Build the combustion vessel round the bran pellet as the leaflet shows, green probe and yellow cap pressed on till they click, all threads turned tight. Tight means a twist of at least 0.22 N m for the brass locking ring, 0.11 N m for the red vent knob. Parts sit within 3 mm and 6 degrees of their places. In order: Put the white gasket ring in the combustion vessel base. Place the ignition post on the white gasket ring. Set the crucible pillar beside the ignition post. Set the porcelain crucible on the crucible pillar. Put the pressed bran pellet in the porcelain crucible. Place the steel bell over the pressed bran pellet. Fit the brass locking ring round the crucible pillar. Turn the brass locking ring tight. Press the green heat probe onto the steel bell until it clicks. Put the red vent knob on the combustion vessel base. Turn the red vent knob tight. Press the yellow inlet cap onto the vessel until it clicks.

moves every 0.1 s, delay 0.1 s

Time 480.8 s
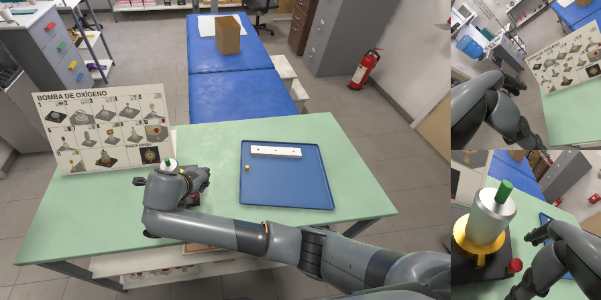C550 R477647331500600500544500590096t517487622i529602625m506606625r487540567e549615279 L387554293500600500543500410096t517513622i529394623m506393625r482393621e379567205 E492550

R532495521500496500500t500517502i499490500m500489500
R541502526500494500500t500513500i499492499m500489500e539497505
R545505528500494500500t500511500i499492499m500489500e542495503
R545505529500494500500t500512500i499490500m500488500e540493500
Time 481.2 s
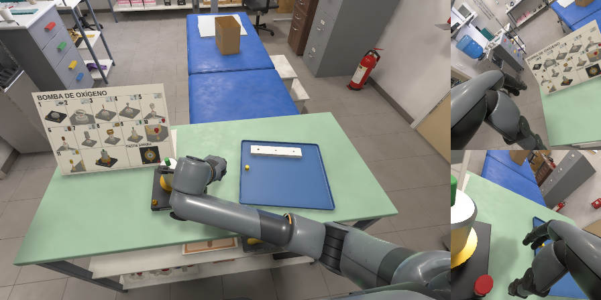C550 R491646341500600500538500592070t517506624i528591625m506594625r487540567e561614281 L387554293500600500543500410096t517513622i529394623m506393625r482393621e379567205 E492550

R544505529500494500500t500514500i499489500m500488500e537491499
R544506528500495500500t500512500i499489500m500488500e535490498
R543507527500495500500i499489500m500488500e533489497
R541506526500494500500t500501500i500495500m500489500e530489497 L500500500
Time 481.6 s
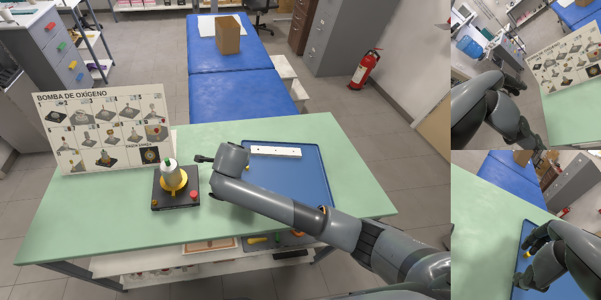C550 R511648354500600500530500595042t517521624i526578625m506579625r487540567e577610281 L386554293500600500543500410096t517513622i529394623m506393625r482393621e379567205 E492550

R536507523500495500500t500502500i499494500m500494500e524490497
R528508518501497500500t500501499i500497499m500499499e517493497
R517509511t500510498i499493499m500496498r500500498
R508510504t500501500i500498500m500498500r500499500
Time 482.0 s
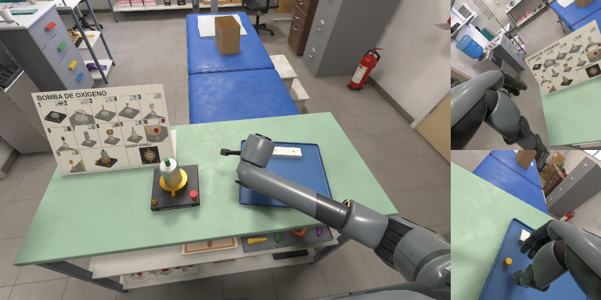C550 R525652363500600500524500597032t517523623i526571624m506572624r487540567e587606280 L386554293500600500543500410096t517513622i529394623m506393625r482393621e378567205 E492550

R502507501500500500500t500506499i500497500m500495500r500500499
Rt500496501i500502501m500501501r500500501
hold
Ri500502500
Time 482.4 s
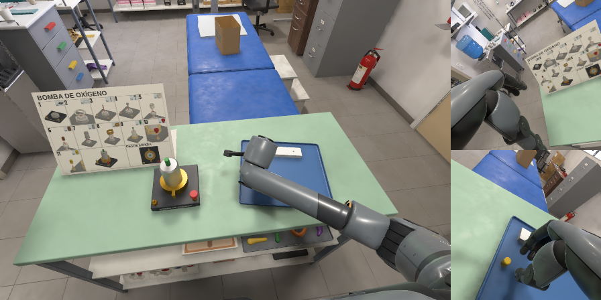C550 R526654364500600500524500597026t517526623i526569625m506569624r487540566e588606280 L386554293500600500543500410096t517513622i529394623m506393625r482393621e379567205 E492550

R499501500
R494507501
R488514503
R489517504
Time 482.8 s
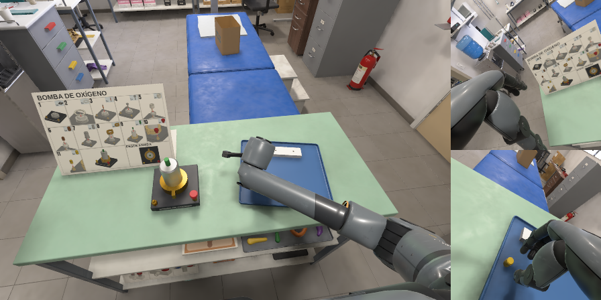C550 R524656364500600500524500597030t517524624i526570625m506570625r487540567e587607280 L386554293500600500543500410096t517513622i529394623m506393625r482393621e378567205 E492550

R492516503
R496513501
R500509500
R501505499
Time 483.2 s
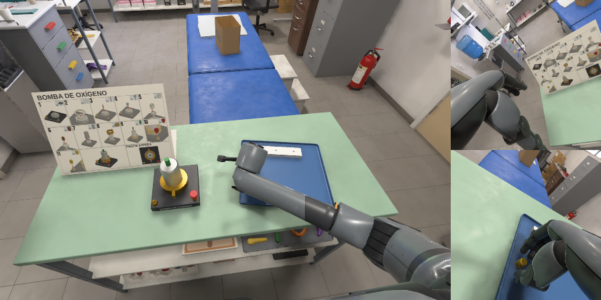C550 R521663365500600500524500597030t517524624i526570625m506570625r487540567e583608281 L386554293500600500543500410096t517513622i529394623m506393625r482393621e379567205 E492550

R500502499
hold
Rt500504500i500497500m500497500
Rt500506500i500495500m500495500
Rm500495500
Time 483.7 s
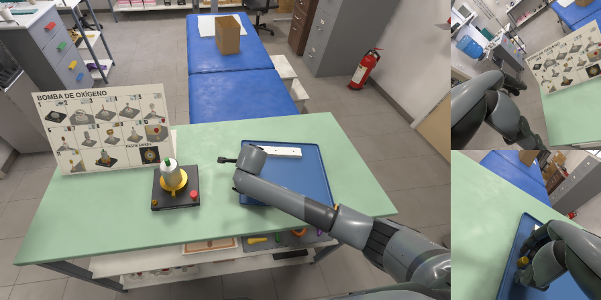C550 R521664365500600500524500597029t517524624i526570625m506570625r487540567e583609280 L386554293500600500543500410096t517513622i529394623m506393625r482393621e379567205 E492550

Rt500505500i500495500m500495500
Rt500504500i500495500m500495500
Rt499504500i500495500m500495500
Rt499504500i500495500m500495500
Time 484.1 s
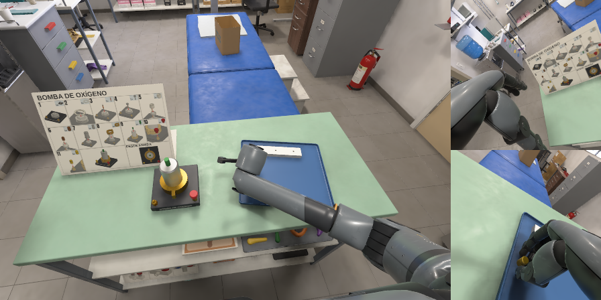C550 R521664365500600500524500597016t517531624i525563625m506563625r487540567e583609280 L386554293500600500543500410096t517513622i529394623m506393625r482393621e378567205 E492550

Rt500505500i500495500m500495500
Rt500503500m500495500
Rt501500500i500500499m500494500
Ri500500499m500494499
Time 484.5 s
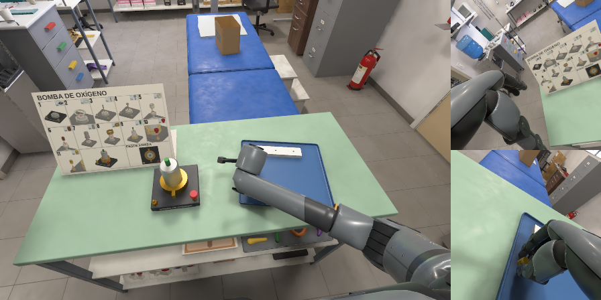C550 R521663365500600500524500597008t516534624i525560625m506557625r487540567e583609280 L386554293500600500543500410096t517513622i529394623m506393625r482393621e378567205 E492550

Rt501510497i500495498m500498498r500500499
Rt501516495i499491498m500496497r500500497
hold
Rt502515495i499491497m500494497r500500497
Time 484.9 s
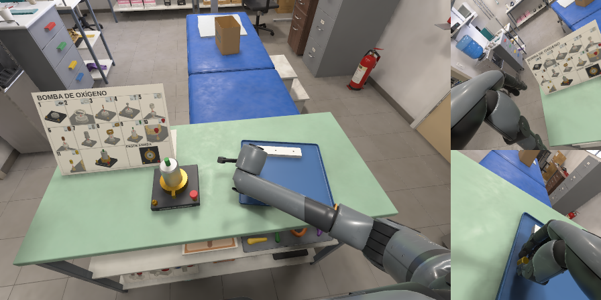C550 R521664365500600500524500597006t517535624i525559625m506554624r487540565e583609280 L386554293500600500543500410096t517513622i529394623m506393625r482393621e378567205 E492550

Rr500500497
Ri499491497r500500497
Rr500500497
hold
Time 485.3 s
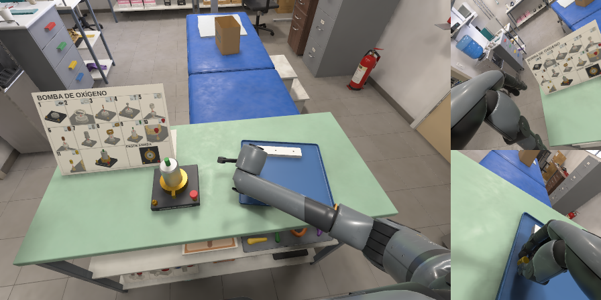C550 R521664365500600500524500597005t516536623i525559625m506554624r487540561e583609280 L386554293500600500543500410096t517513622i529394623m506393625r482393621e378567205 E492550

R500498500t503514496i499490497r500501497
R500486500
R500473500e506494505
R496461498r500501499e505493508
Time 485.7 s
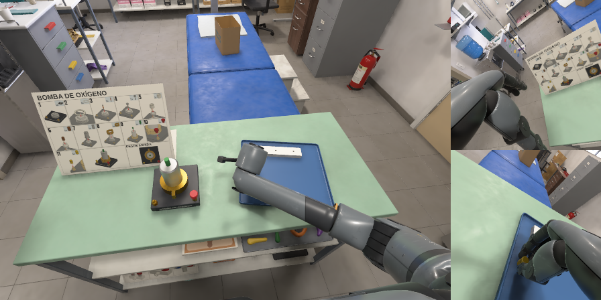C550 R521661365500600500524500597005t517535624i525559625m506554624r487541558e583608280 L386554293500600500543500410096t517513622i529394623m506393625r482393621e378567205 E492550

R491455496500499500500e501494509
R482460491500494500500t503516494i499489496r500501499e498495508
R473470487499488500500t503518494i499488496m500493497r500501499e497496508
R465478484499484501500t503516495i499489496m500494497e494497509
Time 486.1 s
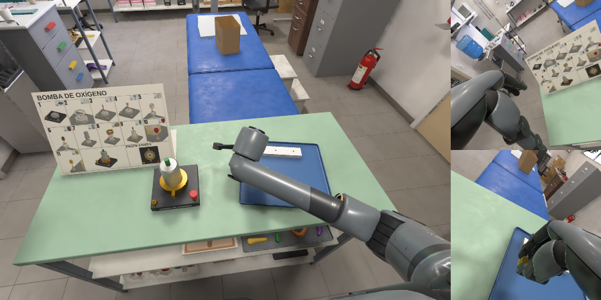C550 R517644363500600501520499598005t517535624i525559625m506554624r487542557e584606284 L386554293500600500543500410096t517513622i529394623m506393625r482393621e378567205 E492550

R460480482499483501500t502514496i499490497m500495498
R457482479500482501500i499490496
R456483478500481501500
R455483478499481501500
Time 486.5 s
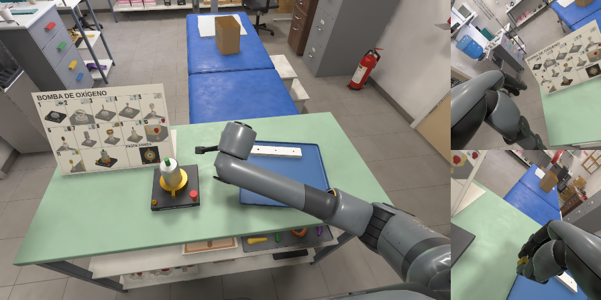C550 R500635355499600500495500600005t517535624i525559625m506554624r486543556e580605288 L386554293500600500543500410096t517513622i529394623m506393625r482393621e378567205 E492550

R454482479499482501500t503515495e481495515
R454483479500482501500e480494515
R455484479500482501500e478495514
R455483478499482501500e476495514
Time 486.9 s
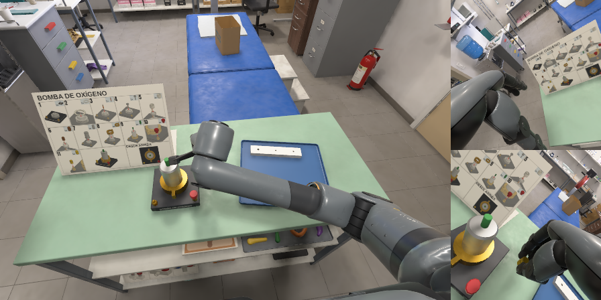C550 R480627345498600499467500595005t517535624i525559625m506554624r486543556e572603293 L386554293500600500543500410096t517513622i529394623m506393625r482393621e379567205 E492550

R455483478499481501500m500496498e475493514
R456484479500481501500t502516494i499489496m500495497
R458487480500482502500t503518494i499488496m500494497
R465495484500483502500t503520492i499487495m500493496
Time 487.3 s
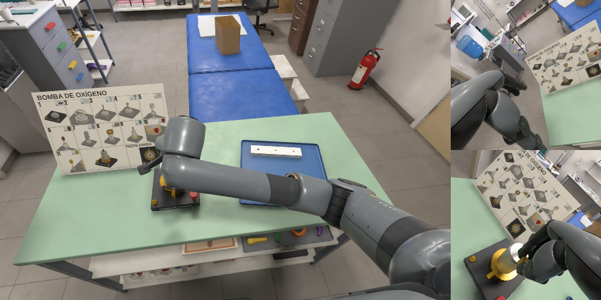C550 R460620335498600498442500582004t517536624i525559625m506554624r486543556e561600299 L386554293500600500543500410096t517513622i529394623m506393625r482393621e378567205 E492550

R473504487500485501500t503519493
R480514490499491501500
R485522493499496501500
R491529496
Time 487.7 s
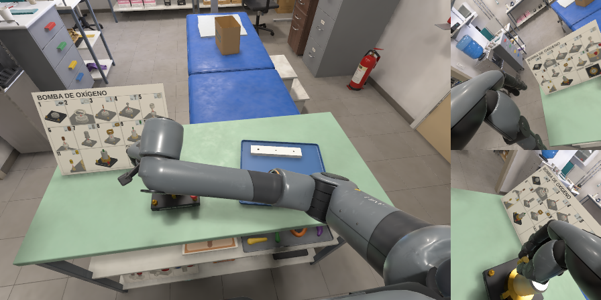C550 R448621329497600497426500568004t517536624i525559625m506554624r486543556e553599301 L386554293500600500543500410096t517513622i529394623m506393625r482393621e379567205 E492550

R495531498t502513496i499489496m500496498
R498532499
R500533500
R501532500e504506493
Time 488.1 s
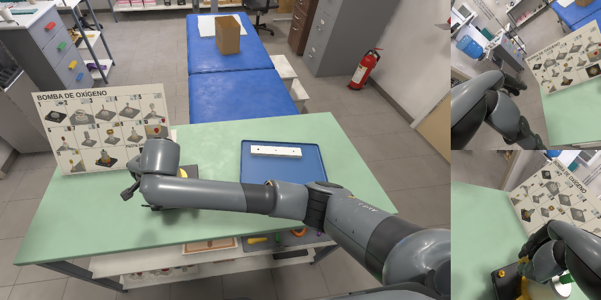C550 R445635328497600496426500567005t517535624i525559625m506554624r486543556e552602298 L386554293500600500543500410096t517513622i529394623m506393625r482393621e379567205 E492550

R501530500e503505494
R501523500e502504495
R501515499
R500507500
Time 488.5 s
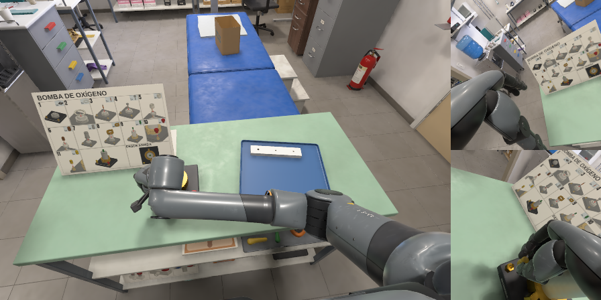C550 R445647328497600496426500567005t517535624i525559625m506554624r486543556e553605295 L386554293500600500543500410096t517513622i529394623m506393625r482393621e379567205 E492550

hold
hold
hold
R499502499
R498505498500500499500
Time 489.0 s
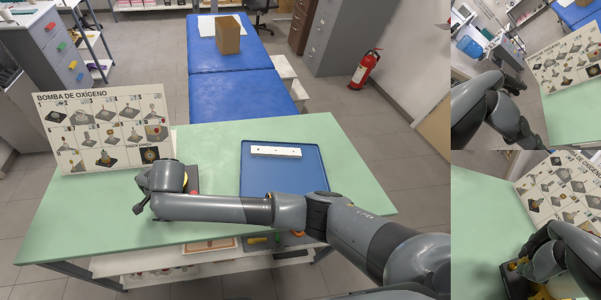C550 R445649328497600496426500567005t517535624i525559625m506554624r486543556e553605294 L386554293500600500543500410096t517513622i529394623m506393625r482393621e379567205 E492550

R497506498
R497505498
R498504498
R500503499
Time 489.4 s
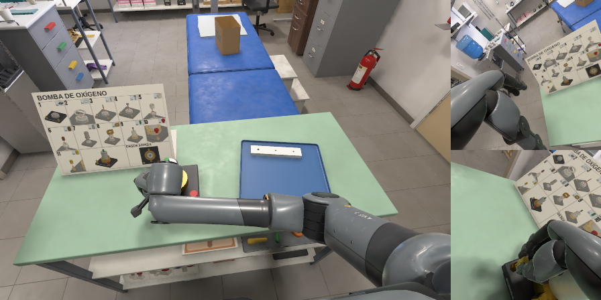C550 R444652327497600496426501567005t517535624i525559625m506554624r486543556e552605294 L386554293500600500543500410096t517513622i529394623m506393625r482393621e379567205 E492550

R501503500t503514496m500497499
R501504500
R500504500
R500503500
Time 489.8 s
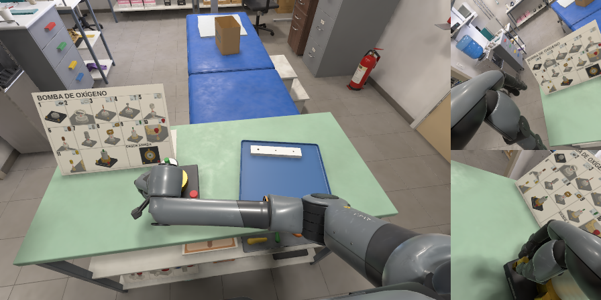C550 R444653327498600496426501567005t517535624i525559625m506554624r486543556e552606293 L386554293500600500543500410096t517513622i529394623m506393625r482393621e378567205 E492550

R500502500
hold
Rt503515495i499488496m500496498
hold
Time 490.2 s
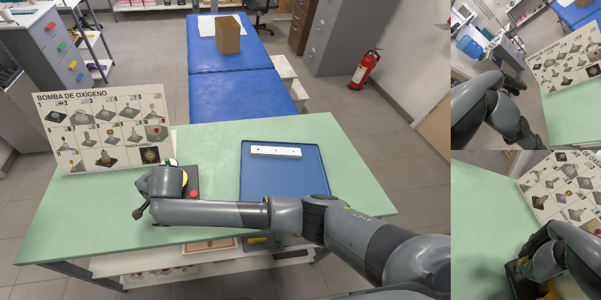C550 R444654327498600496426501567005t517535624i525559625m506554624r486543556e552606293 L386554293500600500543500410096t517513622i529394623m506393625r482393621e379567205 E492550

Rt503519493i499487495m500494497
R500502500t504525490i499483493m500491496
R500504500t504527488i499482492m500490495
R500506500
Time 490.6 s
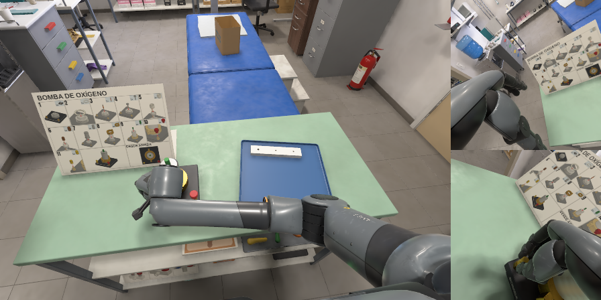C550 R443654327497600496426500567004t517536624i524558625m506554624r486543556e552606293 L386554293500600500543500410096t517513622i529394623m506393625r482393621e379567205 E492550

R501507500t505529487i499482492m500490495
R501509500t505531485i498481491m500489494
R500510500
R500510500
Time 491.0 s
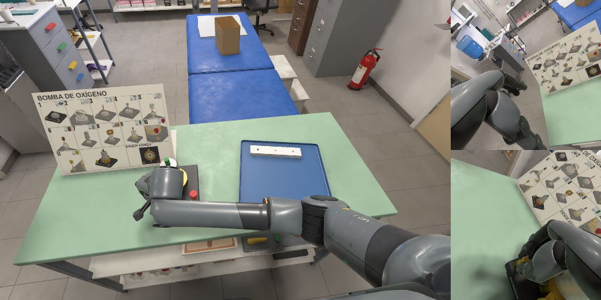C550 R443655327497600497426500567003t517536624i524557624m506553624r486543556e551607293 L386554293500600500543500410096t517513622i529394623m506393625r482393621e378567205 E492550

Rm500490495
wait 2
R501506500
R501503499
R500500500
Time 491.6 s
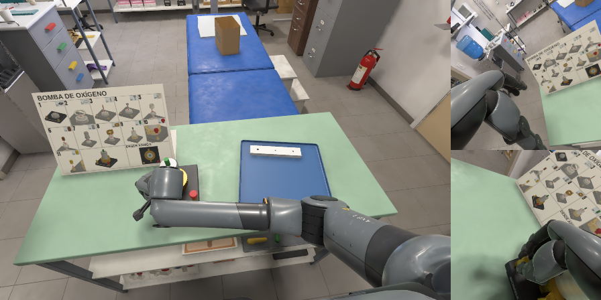C550 R443655327497600497426500567003t517536623i524557624m506554624r486543556e551607293 L386554293500600500543500410096t517513622i529394623m506393625r482393621e378567205 E492550

R500497500
hold
R500497500
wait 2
Rt502516494i499490496m500494497
Rt500501500i500499500m500499500
Rt500499500i500501500m500501500
